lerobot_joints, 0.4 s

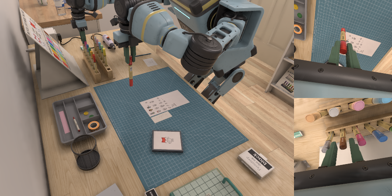R joints 117 25 -78 61 83 -98 26, 652 -218 151, 0 0 -100, -15 99 0, 29. L joints 124 43 -77 106 -83 104 -12, 489 199 227, 0 0 -100, -97 -23 0, 15. Torso joints 363. Base. Camera 661 920 652, -25 -72 -65, -95 32 1
{"right_j1.pos": 117.0, "right_j2.pos": 25.2, "right_j3.pos": -78.3, "right_j4.pos": 60.7, "right_j5.pos": 82.5, "right_j6.pos": -97.7, "right_j7.pos": 26.0, "right_grip.pos": 26, "left_j1.pos": 123.8, "left_j2.pos": 42.6, "left_j3.pos": -77.0, "left_j4.pos": 106.3, "left_j5.pos": -83.1, "left_j6.pos": 103.9, "left_j7.pos": -11.7, "left_grip.pos": 14, "t1.pos": 363.3, "forward.pos": 0.0, "left.pos": 0.0, "turn_left.pos": 0.0}

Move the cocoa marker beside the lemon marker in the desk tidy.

{"right_j1.pos": 116.3, "right_j2.pos": 25.4, "right_j3.pos": -78.4, "right_j4.pos": 61.3, "right_j5.pos": 82.2, "right_j6.pos": -97.1, "right_j7.pos": 26.4, "right_grip.pos": 26, "left_j1.pos": 123.8, "left_j2.pos": 42.6, "left_j3.pos": -77.0, "left_j4.pos": 106.3, "left_j5.pos": -83.1, "left_j6.pos": 104.0, "left_j7.pos": -11.7, "left_grip.pos": 0, "t1.pos": 363.3, "forward.pos": 0.0, "left.pos": -0.1, "turn_left.pos": 0.0}
